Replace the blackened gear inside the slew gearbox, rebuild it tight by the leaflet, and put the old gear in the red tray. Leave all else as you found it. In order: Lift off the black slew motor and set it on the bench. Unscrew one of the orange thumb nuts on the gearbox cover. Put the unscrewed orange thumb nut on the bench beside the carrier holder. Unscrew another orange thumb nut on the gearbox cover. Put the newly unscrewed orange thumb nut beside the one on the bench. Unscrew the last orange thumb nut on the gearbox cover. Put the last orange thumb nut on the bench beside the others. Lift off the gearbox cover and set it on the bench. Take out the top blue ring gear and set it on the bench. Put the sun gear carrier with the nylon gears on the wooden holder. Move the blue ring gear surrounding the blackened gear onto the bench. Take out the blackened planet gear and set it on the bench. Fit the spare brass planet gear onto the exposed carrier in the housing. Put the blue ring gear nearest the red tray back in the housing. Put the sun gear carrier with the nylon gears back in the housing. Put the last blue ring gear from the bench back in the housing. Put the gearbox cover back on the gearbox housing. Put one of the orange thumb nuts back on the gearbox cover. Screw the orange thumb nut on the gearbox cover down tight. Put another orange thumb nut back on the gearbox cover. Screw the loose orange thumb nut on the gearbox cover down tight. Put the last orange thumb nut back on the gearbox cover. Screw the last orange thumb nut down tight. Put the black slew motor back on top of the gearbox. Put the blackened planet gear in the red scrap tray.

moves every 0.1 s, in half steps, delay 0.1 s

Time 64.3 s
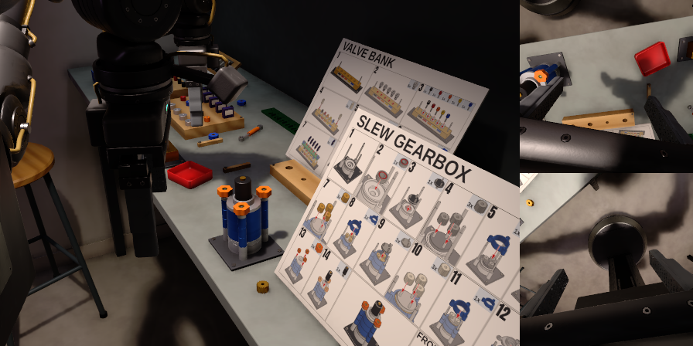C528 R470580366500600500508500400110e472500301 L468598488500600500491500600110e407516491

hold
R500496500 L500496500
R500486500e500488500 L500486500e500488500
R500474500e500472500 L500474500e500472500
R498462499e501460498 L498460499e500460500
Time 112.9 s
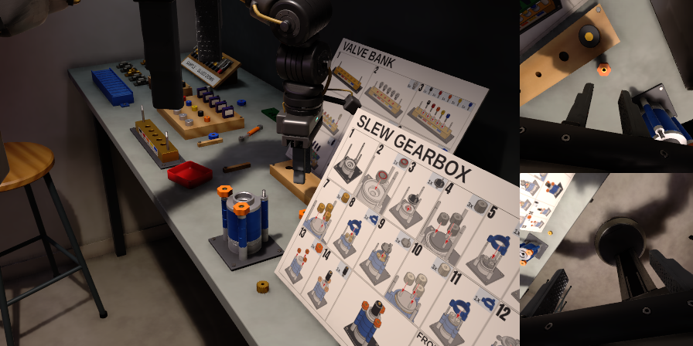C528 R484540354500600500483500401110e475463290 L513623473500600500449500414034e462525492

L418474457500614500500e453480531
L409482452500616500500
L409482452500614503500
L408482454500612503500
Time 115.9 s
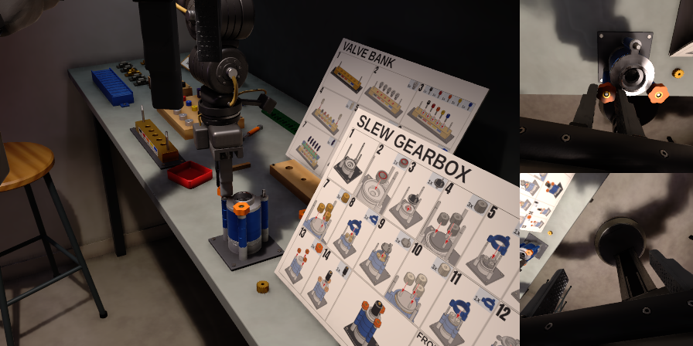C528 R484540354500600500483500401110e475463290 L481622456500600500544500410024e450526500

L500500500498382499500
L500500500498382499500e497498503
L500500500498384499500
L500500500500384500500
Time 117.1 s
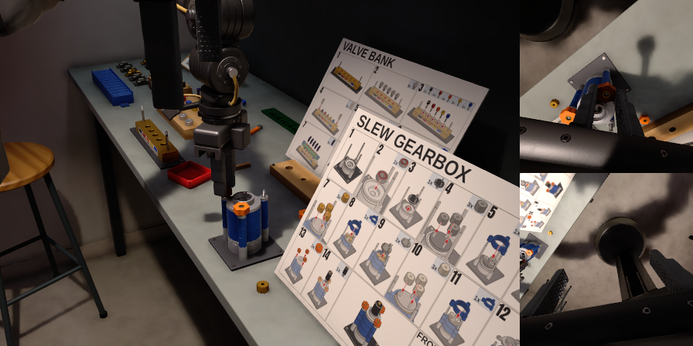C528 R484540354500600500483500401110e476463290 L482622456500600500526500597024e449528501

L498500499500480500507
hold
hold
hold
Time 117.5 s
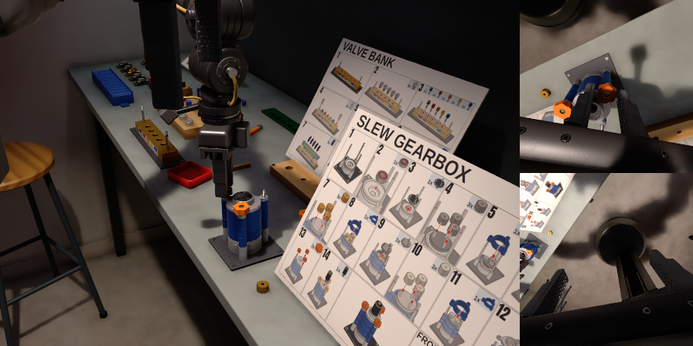C528 R484540354500600500483500401110e476463290 L481622456500600500518500598031e449528501

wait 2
L500498500500546500500e501492498
L500498500500592500500
L500498500500616500500
L500500500500616500500e501496498
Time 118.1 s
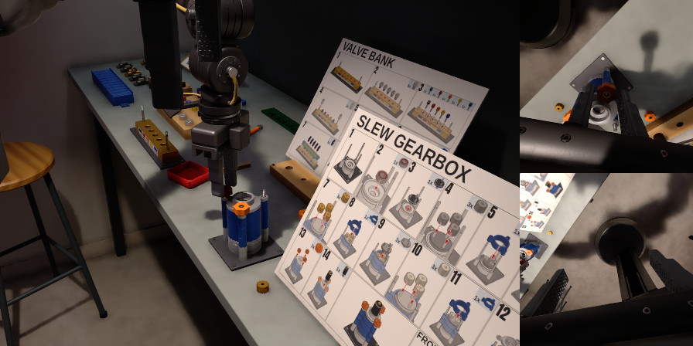C528 R484540354500600500483500401110e476463290 L481622456500600500565500576031e449528501

L500500500500616500500
L500500500501616498500
L500500500501616498500e501496498
L500500500500616500500
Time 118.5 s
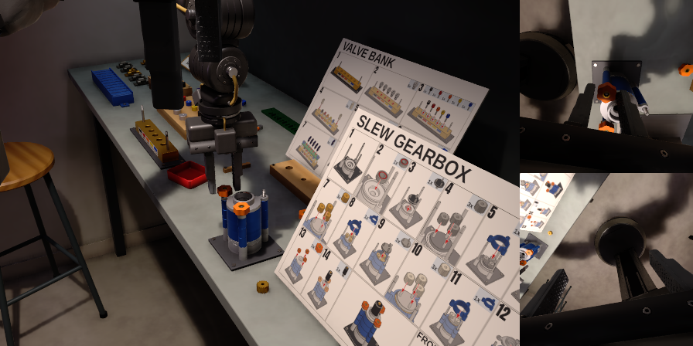C528 R484540354500600500483500401110e476463290 L481622456500600500600500504031e449527500

L500498500500616500500
L500500500500616500500
L500500500500618500500e503496497
L500500500500618500500
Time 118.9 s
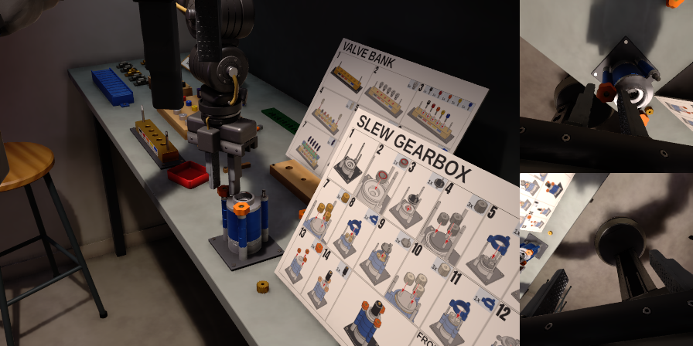C528 R484540354500600500483500401110e476463290 L481622456500600500569500428031e449526500

L500498500501616498500
L500500500501616498500e501498498
L500500500500616500500
L500500500500616500500
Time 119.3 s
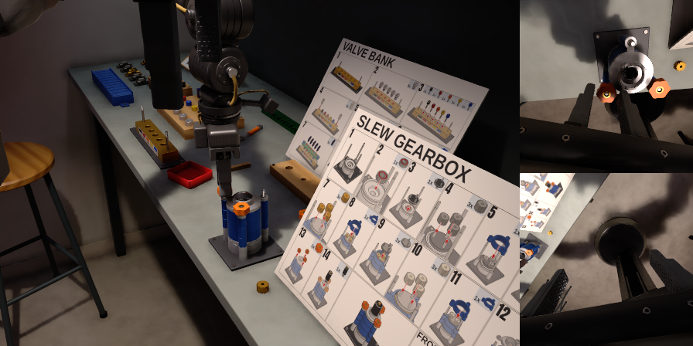C528 R484540354500600500483500401110e475463290 L482622456500600500493500400031e450526500

L500500500500616500500e501496498
L500500500500618500500
L500498500500616500500
L498500499500616500500e501496498
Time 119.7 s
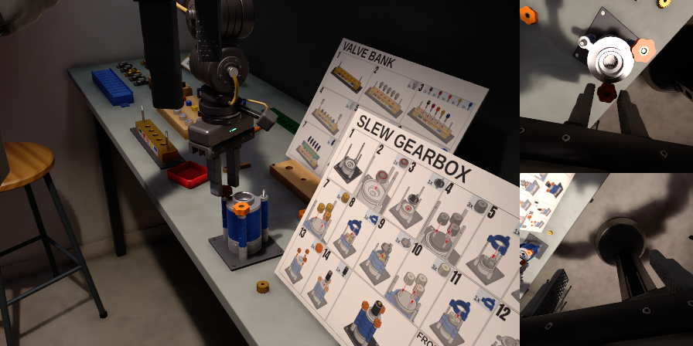C528 R484540354500600500483500401110e475463290 L482622456500600500421500438031e450526500

L498500499500616500500
L500500500500616500500
L500500500500616500500e501496498
L500500500500612500500
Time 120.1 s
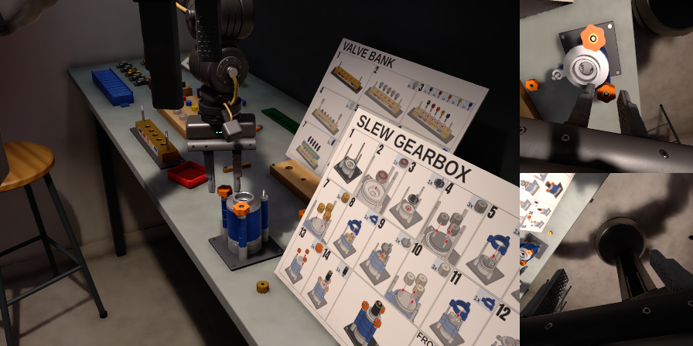C528 R484540354500600500483500401110e475463290 L481622457500600500401500517031e450525500

L501498498500596500500
L500498500500572500468
L500500500500538500500
hold
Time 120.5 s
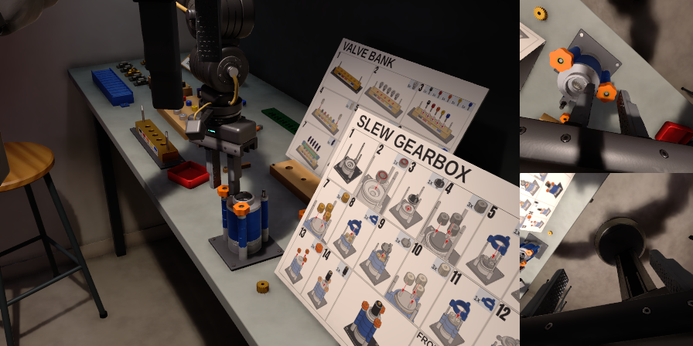C528 R484540354500600500483500401110e475463290 L482622456500600500423500564027e450525500

hold
hold
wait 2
L500500500500454500500
L500500500500406500500e501496498
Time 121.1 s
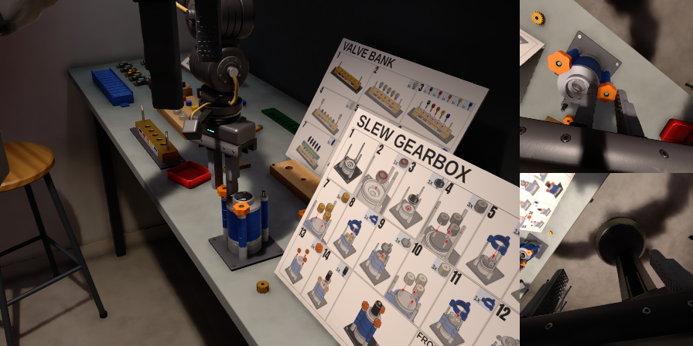C528 R484540354500600500483500401110e475463290 L482622456500600500422500563024e450525500

L500500500500384500500
L500500500500386500500
L500500500500382500500
L500500500500382500500e500500500
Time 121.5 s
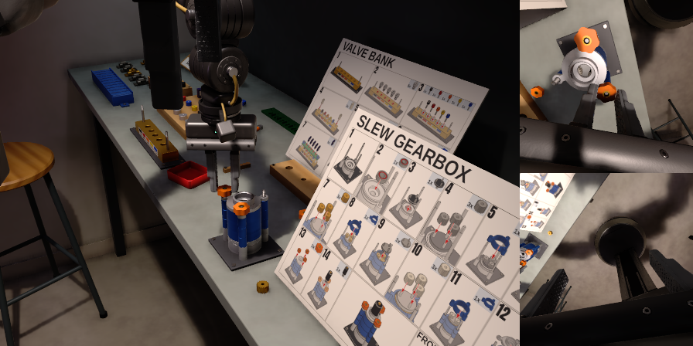C528 R484540354500600500483500401110e475463290 L482622456500600500401500487024e450525500

L500500500500384500500
L500500500500386500500
L500500500500384500500e500502500
L500500500500382500500
